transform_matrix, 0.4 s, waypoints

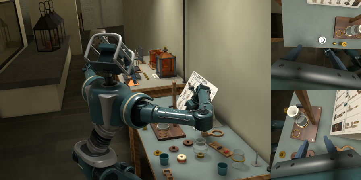R 433 -199 157, 4 53 -85, 100 -9 -1, 52. L 400 277 269, 20 -15 -97, -61 -79 0, 92. Base. Camera -712 -1252 897, 55 76 -35, 79 -61 -7
right matrix: 0.081 0.996 0.040 0.433 0.844 -0.090 0.528 -0.199 0.530 -0.009 -0.848 0.157; gripper: 0.052
left matrix: 0.768 -0.610 0.197 0.400 -0.592 -0.793 -0.148 0.277 0.246 -0.003 -0.969 0.269; gripper: 0.092
base: 0.000 0.000 0.000

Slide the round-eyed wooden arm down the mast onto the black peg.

right matrix: -0.308 0.927 -0.216 0.468 0.765 0.376 0.523 -0.226 0.566 -0.004 -0.824 0.129
